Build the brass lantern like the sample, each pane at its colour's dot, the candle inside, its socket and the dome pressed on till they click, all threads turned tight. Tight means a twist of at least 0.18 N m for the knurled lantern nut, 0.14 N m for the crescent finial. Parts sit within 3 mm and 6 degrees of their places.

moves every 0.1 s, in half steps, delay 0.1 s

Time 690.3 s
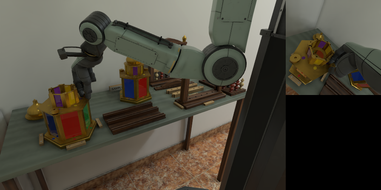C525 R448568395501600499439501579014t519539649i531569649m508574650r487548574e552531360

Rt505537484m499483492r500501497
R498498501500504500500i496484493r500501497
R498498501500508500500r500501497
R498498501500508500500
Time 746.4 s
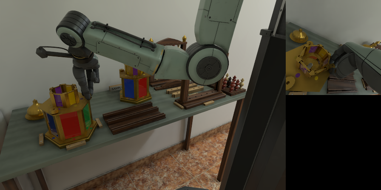C525 R449569395500600499486501599012t515537648i532566649m508570650r487552567e541531361

R499498503500508500500
R500498504500510500500
R500500504500510500500t515537485i495484493m498481490
R499498503500510500500
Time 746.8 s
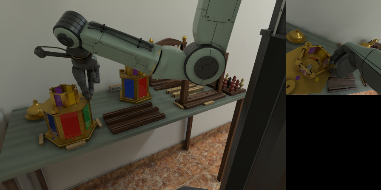C525 R449569395500600499492501600012t514537648i532566649m508570650r487552567e539531361

R500498504500510500500t517537485
R503500505500510500500
R502498503500510500500t517537484m502483491
R502498503499510498500
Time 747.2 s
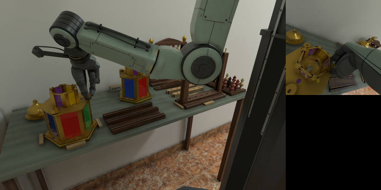C525 R448569395499600499497501600012t514537648i530567649m505569649r487552567e538531361

R503498505499510498500
R502498503500508500500
hold
hold
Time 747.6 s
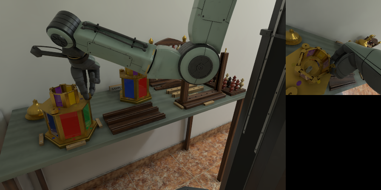C525 R448569395500600499502501600012t515537648i530567649m506570649r487552567e536531361

R501500502500500500500
hold
Rt518538484
hold
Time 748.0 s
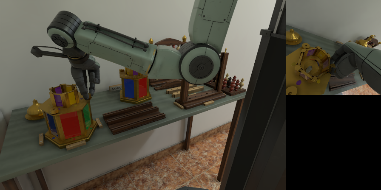C525 R448569395500600499501501600012t516537648i530567649m506570649r487552567e536531361

Rt514530489i498487494m500485493
Rt505512497i499495498m500494498
Rt499500500i499500500m501500500
Rt499499500i499501500m500501500
hold
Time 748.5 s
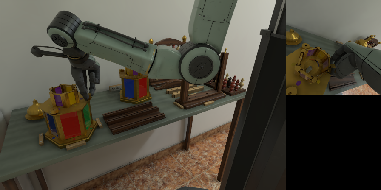C525 R448568395500600499501501600015t515535648i530568649m506571650r487552567e536531361

Rt501500500i500501500m500501500
Rt501499500i500503500m500503500
Rt502496500i500509500m500507500r500499503
Rt504496500i500512500m501507500r500498506
Rt505497500i500509500r500499506
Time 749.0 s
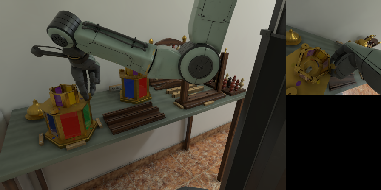C525 R448568395500600499502501600021t515533648i530572649m506575650r487552568e536531361

Rt505499500i500503501m502501500r500499507
Rt502501500m501500500r500499506
Rt500503500i501500501r500498505
Ri501500500
